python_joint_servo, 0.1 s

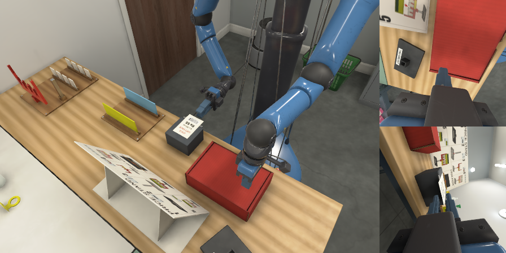R joints -53 -38 88 -100 -71 42, 307 -259 80, 96 -28 -8, 8 -3 100, 18. L joints -21 31 70 -1 -92 -84, 609 11 146, 14 -4 -99, -95 26 -14, 0. Torso joints 775. Base. Camera 1036 41 905, -59 -29 -76, -37 93 -7
right.servo_j([-0.918, -0.670, 1.543, -1.750, -1.235, 0.724])
right.gripper.move(0.018)
left.servo_j([-0.374, 0.537, 1.215, -0.016, -1.609, -1.464])
left.gripper.move(0.000)
torso.move(0.775)
base.move(0.000, 0.000, 0.000)

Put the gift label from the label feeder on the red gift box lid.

right.servo_j([-0.621, -0.656, 1.527, -1.977, -1.022, 0.792])
left.servo_j([-0.374, 0.536, 1.216, -0.016, -1.610, -1.465])
